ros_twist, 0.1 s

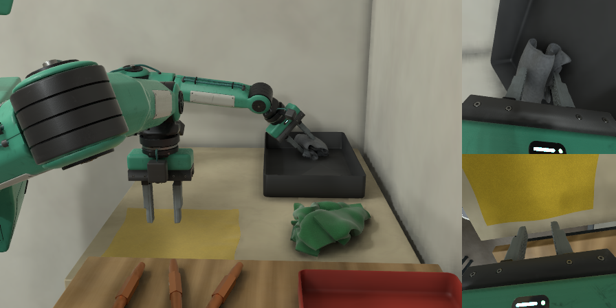R 411 -218 902, 1 0 -100, 95 -30 1, 39. L 916 364 849, 71 5 -71, -70 -5 -71, 40. Base. Camera 304 -1159 1290, 23 93 -28, 97 -24 -1

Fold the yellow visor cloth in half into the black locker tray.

right_twist: {linear: {x: 0.000, y: 0.000, z: 0.000}, angular: {x: 0.00, y: 0.00, z: 0.00}}
right_gripper: {position: 0.039}
left_twist: {linear: {x: -0.057, y: -0.001, z: 0.120}, angular: {x: 0.00, y: 0.00, z: 0.00}}
left_gripper: {position: 0.040}
cmd_vel: {linear: {x: 0.000, y: 0.000}, angular: {z: 0.00}}
